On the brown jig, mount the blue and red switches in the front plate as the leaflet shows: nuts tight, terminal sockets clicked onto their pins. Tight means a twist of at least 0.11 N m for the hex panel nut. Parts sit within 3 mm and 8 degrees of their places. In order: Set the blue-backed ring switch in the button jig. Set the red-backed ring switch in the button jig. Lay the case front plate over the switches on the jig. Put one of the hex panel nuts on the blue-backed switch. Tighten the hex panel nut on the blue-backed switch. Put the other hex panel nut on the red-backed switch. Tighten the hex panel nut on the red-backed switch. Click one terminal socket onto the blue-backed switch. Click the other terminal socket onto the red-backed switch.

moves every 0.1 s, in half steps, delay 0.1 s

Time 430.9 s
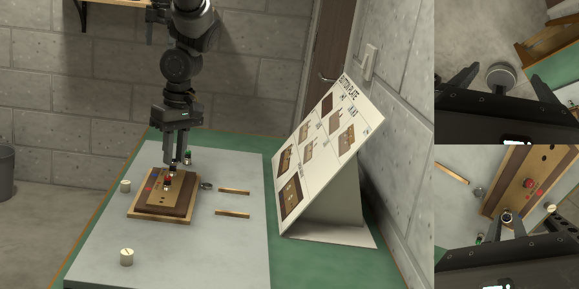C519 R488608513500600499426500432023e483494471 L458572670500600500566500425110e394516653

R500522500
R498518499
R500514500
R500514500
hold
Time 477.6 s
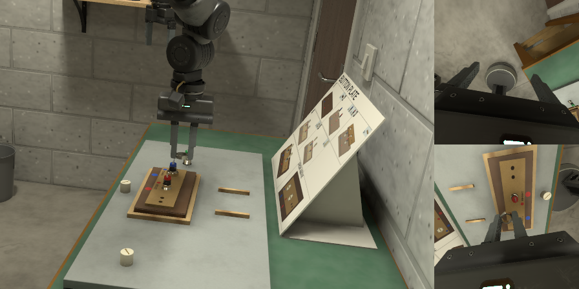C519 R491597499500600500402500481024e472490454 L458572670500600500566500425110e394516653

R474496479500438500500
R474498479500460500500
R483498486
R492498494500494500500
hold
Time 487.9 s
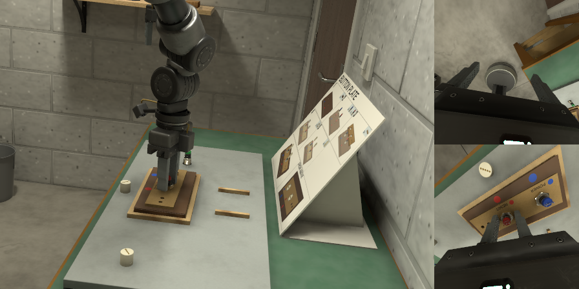C519 R486612494500600500516500599033e473495456 L458572670500600500566500425110e394516653

R499500502500382500500
R500500500500382500500
R500500500500380500500
R500500500500382500500
R500498500500382500500e505494504
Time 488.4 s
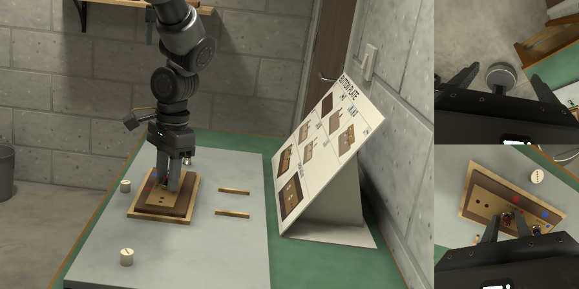C519 R486612494500600500425500566033e473495456 L458572670500600500566500425110e394516653

R500498500500380500500
R500498503500382500500
R498500499500382500500
R498500499500388500500
R498500499500426500500
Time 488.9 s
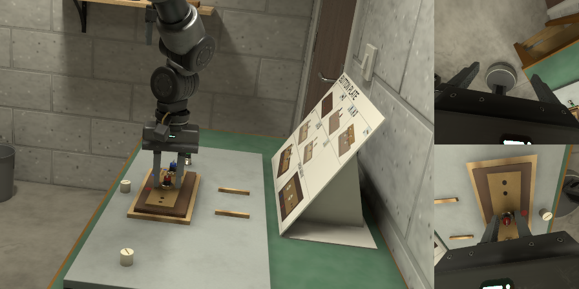C519 R486612494500600500404500472033e473495456 L458572670500600500566500425110e394516653

hold
R500500500500494500500
hold
R500500500
hold
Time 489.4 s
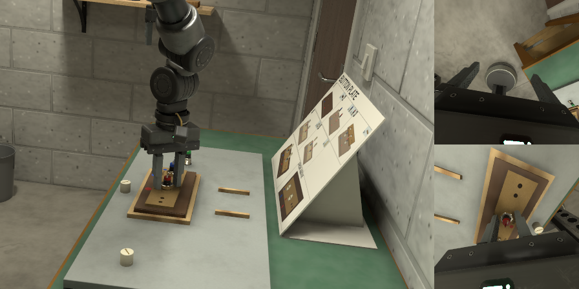C519 R486612494500600500413500450033e473495456 L458571670500600500566500425110e394516653

R499498502
hold
R500496503500500500480
hold
hold
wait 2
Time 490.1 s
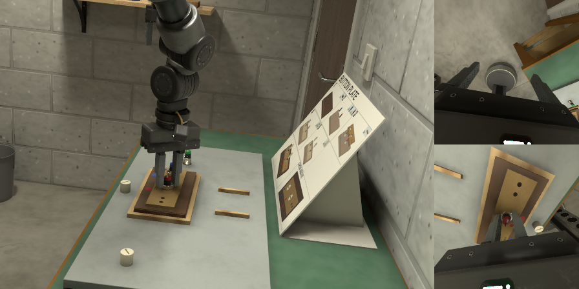C519 R486611495500600500413500450023e473494456 L458572670500600500566500425110e394516653

hold
R500504500
R500512500
R500514500500524500500
R500516500500568500500
R500516500502602501500
R498516499502618501500
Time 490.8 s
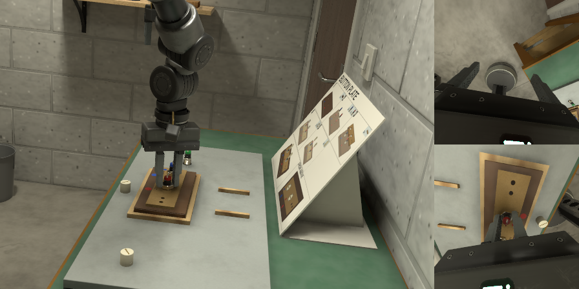C519 R486611495501600500401501485023e473495456 L458571670500600500566500425110e394516653

R498514499502620501500
R498514499500620503500
R498514499500618503500e507506511
R497514500499620502500
R497514500500620500500
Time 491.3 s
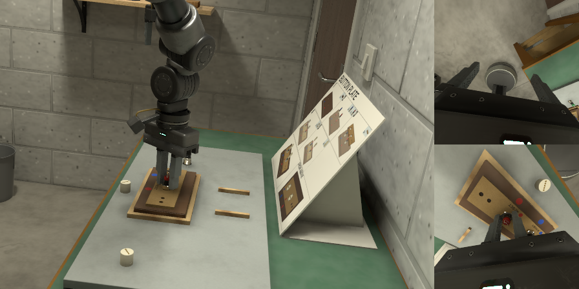C519 R487611495500600500435500576023e473495457 L458571670500600500566500425110e394516653

R497514500502620501500
R497514500502620501500
R497514500500618503500
R497514500500618503500
R497514500502620501500
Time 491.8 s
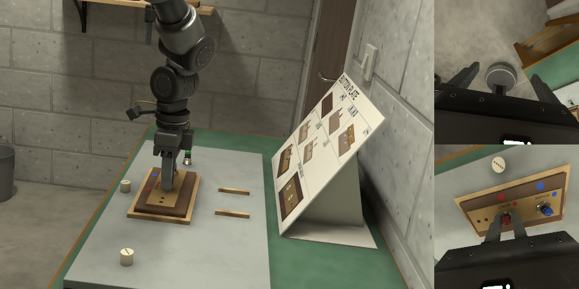C519 R487612494500600500529500596023e473495456 L458571670500600500566500425110e394516653

R497514500502622501500
R499514502502620501500
R499514502500620503500
R499514502500618503500
R499514502502620501500e507506511
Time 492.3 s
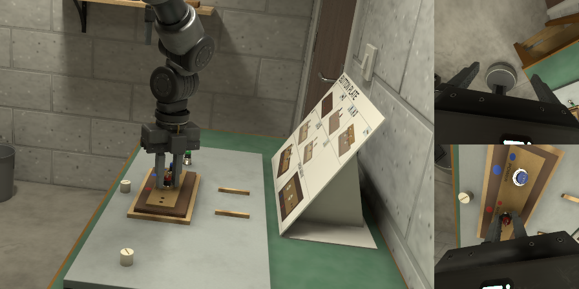C519 R487612494500600500597500526023e472496456 L458571670500600500566500425110e394516653

R499514502502620501500e503504505
R499514502502620501500e503506505
R499514502502618501500
R499514502502618501500
R499514502500620503500
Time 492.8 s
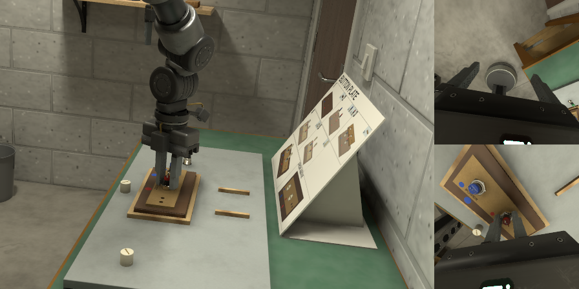C519 R486612494501600500574499433023e472496456 L458571670500600500566500425110e394516653

R499514502500620503500
R499514502502620501500
R499510502500596500500
R500504500500554500500
R500500500502518501510
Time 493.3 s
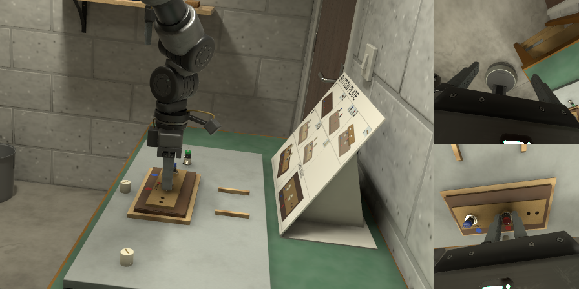C519 R486612495500600499501499400023e472497455 L458571670500600500566500425110e394516653

hold
hold
hold
R499498502500476500500
R499500502500434500500
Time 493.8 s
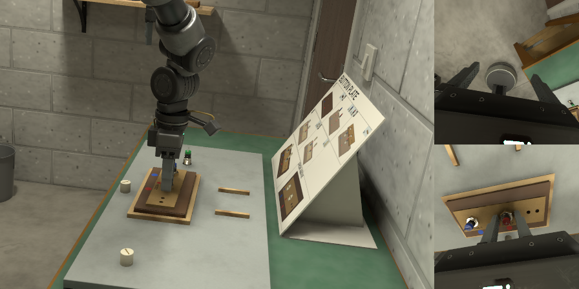C519 R486612495500600500503500400033e472496455 L458571670500600500566500425110e394516653

R500500500500398500500
R500502500500382500500
R500500500500380500500
R499500502500380500500
R500498500498380499500e505494504
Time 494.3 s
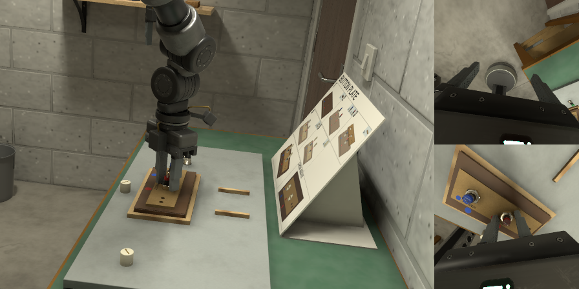C519 R486612495500600500583501444033e472496455 L458571670500600500566500425110e394516653

R500500500500382500500
R500500500500382500500
R498502499500382500500
R500500500501382498500
R500498500500380500500
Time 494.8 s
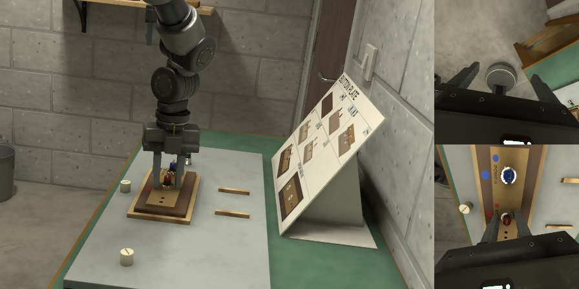C519 R486612495500600500592500540033e472496456 L458572670500600500566500425110e394516653

R498498499500382500500
R499500502500382500500
R500500500500382500500
R500500500500380500500
R500500500501380498500
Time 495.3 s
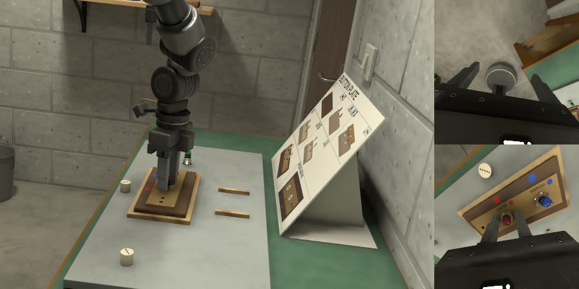C519 R486612495499600500515500599033e472496456 L458572670500600500566500425110e394516653

R500500500501382498500e503494503
R498500499500382500500
R500498503500382500500
R499500502500382500500
R500500500500382500500
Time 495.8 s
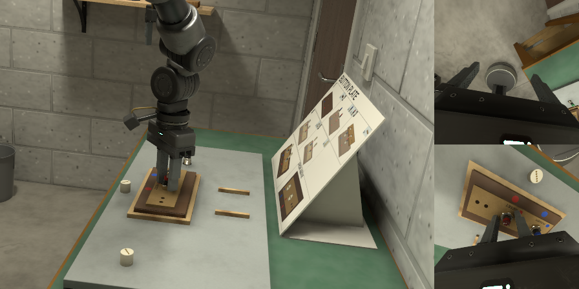C519 R486612495500600500425500566033e473495456 L458572670500600500566500425110e394516653

R500500500500380500500
R500500500500382500500
R499500502500380500500
R500500500500382500500
R500500500500404500500
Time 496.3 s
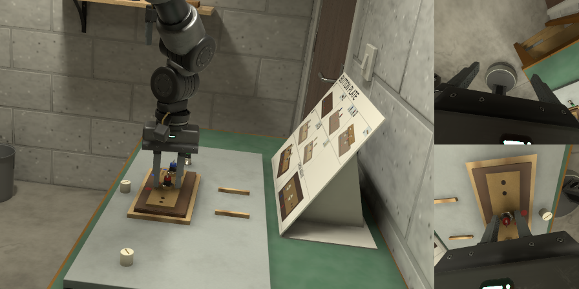C519 R486612495500600500404500471033e473495456 L458571670500600500566500425110e394516653

R500500500500448500500
hold
hold
hold
R499498502
R499496502502500501480
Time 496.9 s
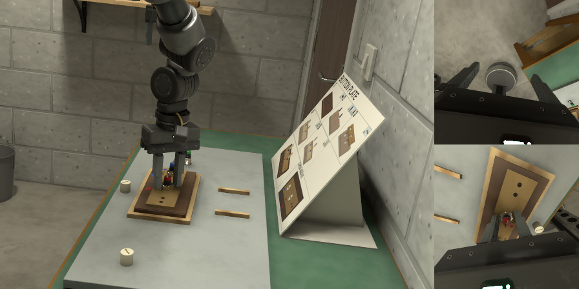C519 R486612495500600500413500450033e473495456 L458572670500600500566500425110e394516653

hold
hold
hold
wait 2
R500502500
R500508500
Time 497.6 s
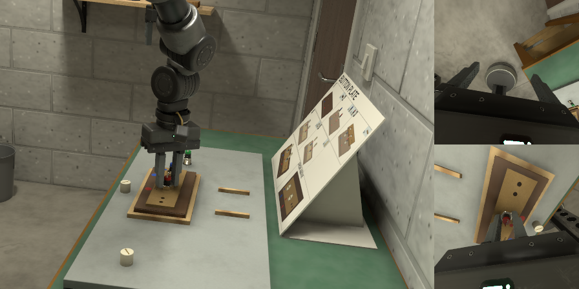C519 R486611495499600500413500450023e473495456 L458571670500600500566500425110e394516653

R500514500498508499500
R500514500500546500500
R500514500500586500500e505504507
R498514499502612501500e503504505
R498514499500620500500e503506505
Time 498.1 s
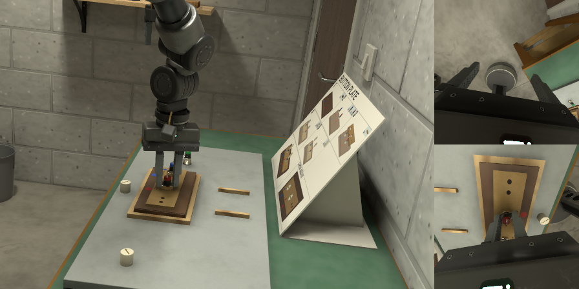C519 R486611495500600500400500495023e473495456 L458571670500600500566500425110e394516653

R498514499502622501500
R498514499502620501500
R498514499500618503500
R498514499500620503500
R497514500500620503500
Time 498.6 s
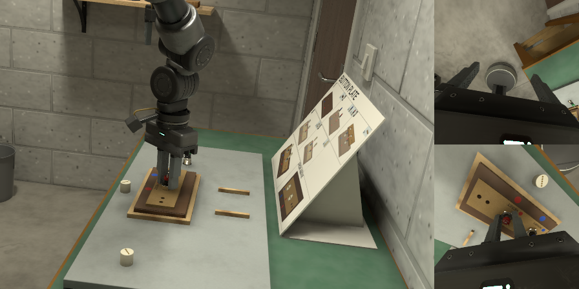C519 R487611495500600500443500582023e473495456 L458571670500600500566500425110e394516653

R497514500500620500500
R497514500499618502500
R497514500500620503500
R497514500502620501500
R496516502502620501500
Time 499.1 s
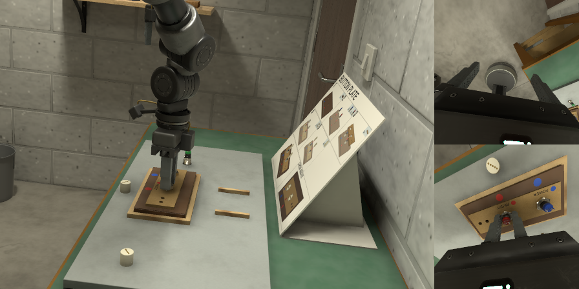C519 R487612494501600500539500592023e472496455 L458571670500600500566500425110e394516653

R496516502502620501500e503506505
R496514502500620503500e505504507
R497514503500620503500e505504507
R497514503500620503500
R497514503502620501500
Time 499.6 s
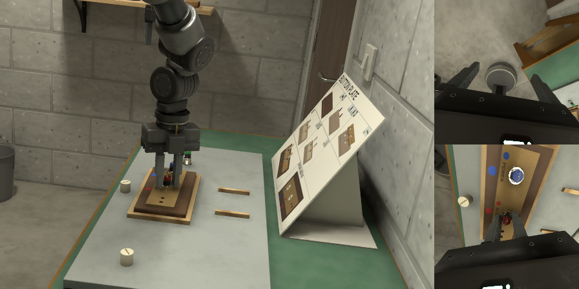C519 R486612494500600500599500517023e472496456 L458571670500600500566500425110e394516653

R497514503502620501500
R499514502502620501500
R500514503502616501500
R500514503502590501500
R500514503502562501500
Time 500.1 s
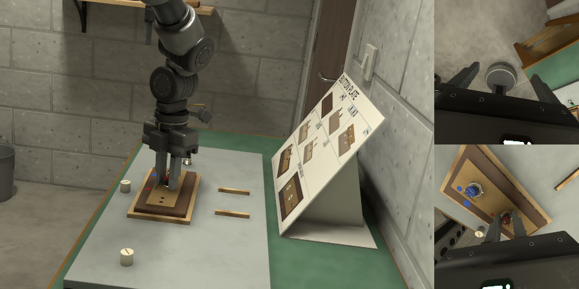C519 R486612494500600500572499430023e472496455 L458571670500600500566500425110e394516653

R500514503502544501500
R500514503502542501500
R500514503502540501500
R500514503502546501500
R502514501502570501500
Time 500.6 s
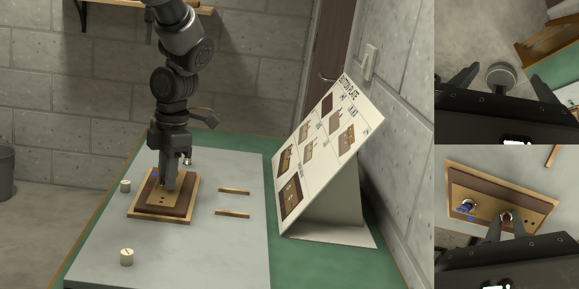C519 R486612494500600500542500409023e472497455 L458571670500600500566500425110e394516653

R502514501500590500500
R502512501500570500500
R502510501500532500500
R502508501502508501500
R502504501
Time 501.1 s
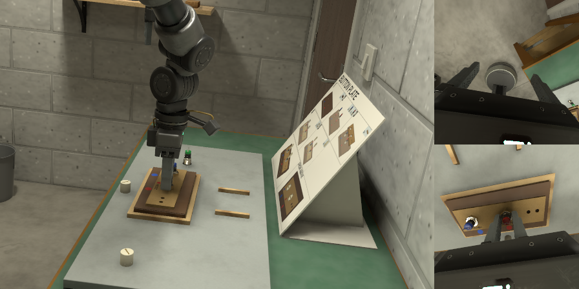C519 R486612495500600500500500400023e472497455 L458571670500600500566500425110e394516653

R500502500
R500500500500500500510
R500500500
hold
hold
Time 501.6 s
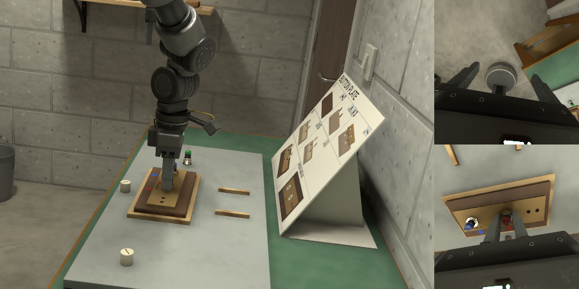C519 R486612495500600500499500400033e472497455 L458571670500600500566500425110e394516653

R498500499500492500500
R498500499500456500500
R500500500500414500500
R500500500500388500500e505494504
R499500502501382498500
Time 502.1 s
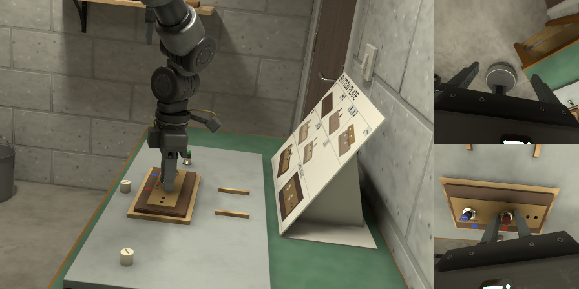C519 R486612494499600500545500411033e472497455 L458571670500600500566500425110e394516653

R500500503501382498500
R498500499500380500500
R500500500500380500500
R500500500500382500500
R500500500498382499500
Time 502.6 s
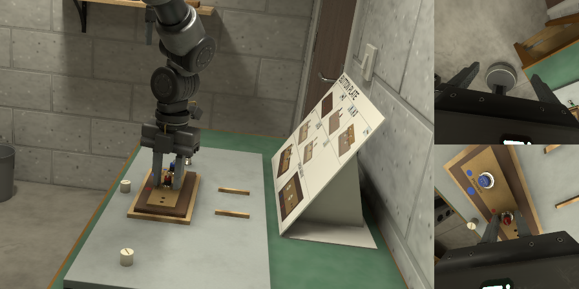C519 R486612495500600501600501491033e472496455 L458571670500600500566500425110e394516653

R500500500498382499500
R500500500501382498500
R499500502500382500500
R498500499500380500500
R499498502500380500500
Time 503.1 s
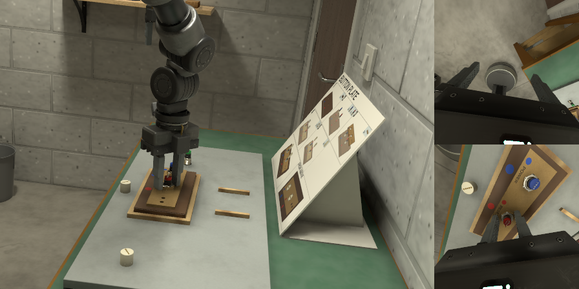C519 R486612495500600500561500579033e472496456 L458571670500600500566500425110e394516653

R500498500500382500500
R500500500500382500500e505494504
R500500500500382500500
R500500500501382498500
R498500499500382500500
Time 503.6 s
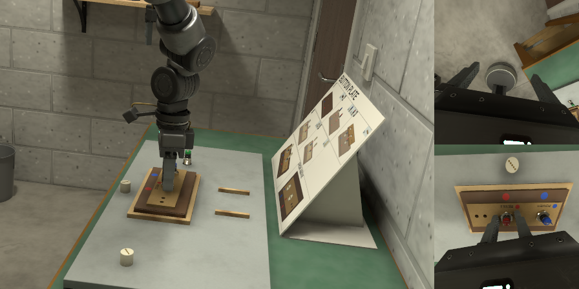C519 R486612495500600500466500594033e473495456 L458572670500600500566500425110e394516653

R498500499500382500500
R499500502500382500500
R500500500500382500500
R500500500500380500500
R500500500500380500500
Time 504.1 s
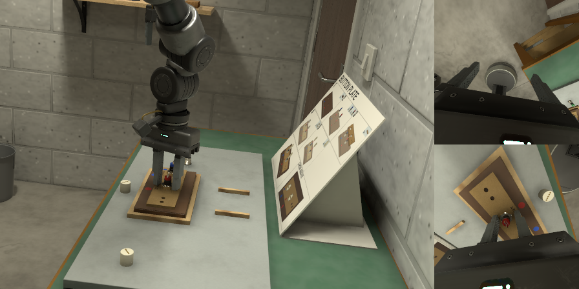C519 R486612495500600500402500522033e473495456 L458572670500600500566500425110e394516653

R499500502500380500500
R500500500500388500500
R500498500500426500500
hold
hold
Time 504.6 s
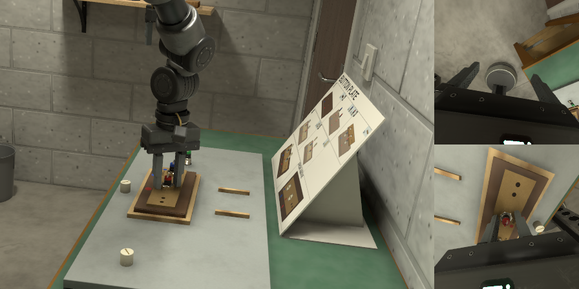C519 R486612495500600500413500451033e473495456 L458572670500600500566500425110e394516653

hold
R500500500500500500480
hold
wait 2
R499504502
R499510502e506502508
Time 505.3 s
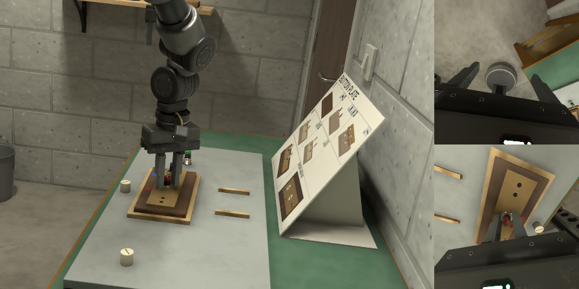C519 R486612495500600500413500451023e473495456 L458571670500600500566500425110e394516653

R499514502502524501500e506502508
R499514502502566501500
R499516502502602501500
R497516500502616501500
R497514500502604501500
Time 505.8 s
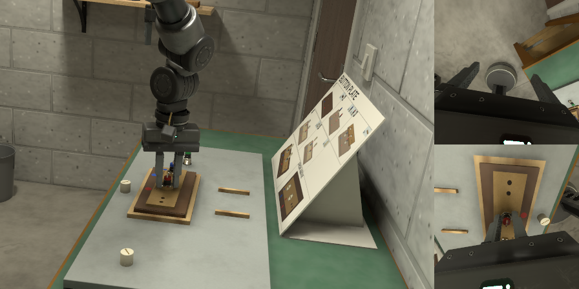C519 R486612495500600500400501495024e473495456 L458571670500600500566500425110e394516653

R497514500500576503500
R497514500500552503500
R497514500500542503500
R497514500500540500500
R499514502499540502500
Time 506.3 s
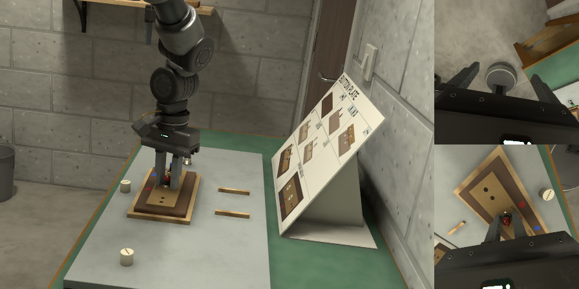C519 R486612495500600500413500549023e473496456 L458571670500600500566500425110e394516653

R499514502500556503500
R499514502502584501500
R497514500502608501500
R497514500502618501500
R497514500500620503500
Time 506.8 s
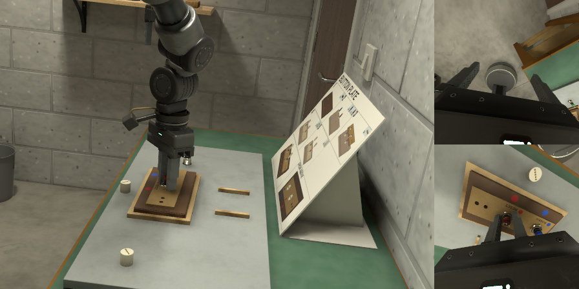C519 R486612495501600500460500592023e472496456 L458571670500600500566500425110e394516653

R499514502500620503500
R499514502500620503500e505504507
R499514502502620501500e505504507
R499514502502620501500
R499514502502620501500
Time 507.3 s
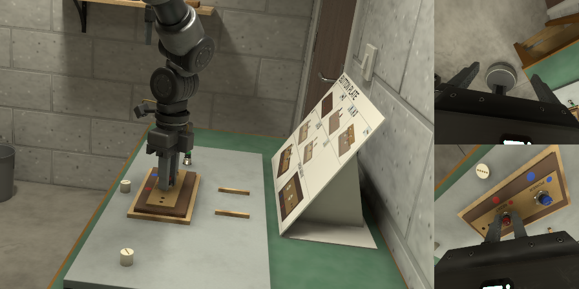C519 R486612495501600500556499583023e472496456 L458571670500600500566500425110e394516653

R499514502500622503500
R499514502500620503500
R499514502500604503500
R499514502502576501500
R499514502502552501500
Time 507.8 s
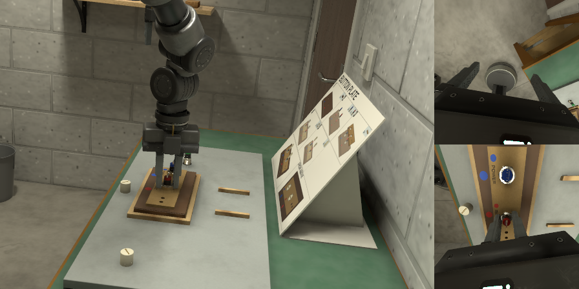C519 R486612495500600500600500503023e472497455 L458571670500600500566500425110e394516653

R499514502502542501500
R499514502502540501500
R499514502502540501500
R499514502500556503500
R499514502500584503500
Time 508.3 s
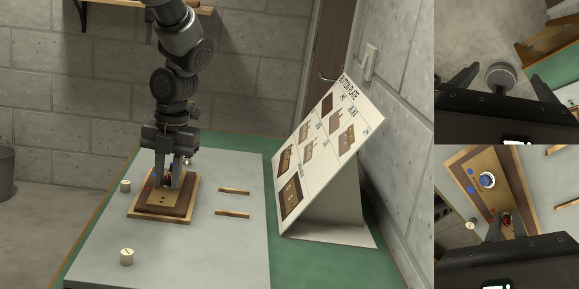C519 R486612495501600500595500468023e472497455 L458571670500600500566500425110e394516653

R499514502500608503500
R499514502502620501500
R500514500502620501500
R500514500502620501500e505502507
R500514500500596503500e505502507
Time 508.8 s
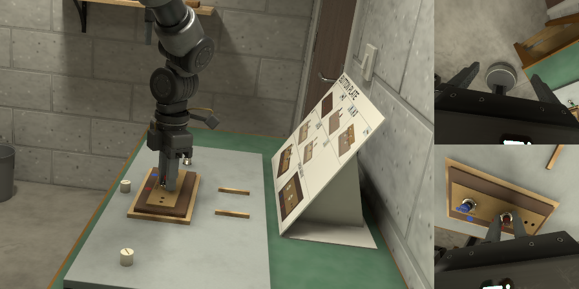C519 R486612495500600500532500405023e472497455 L458571670500600500566500425110e394516653

R500510500499552502500
R500508500500518500500
R500506500
R500504500
R500500500
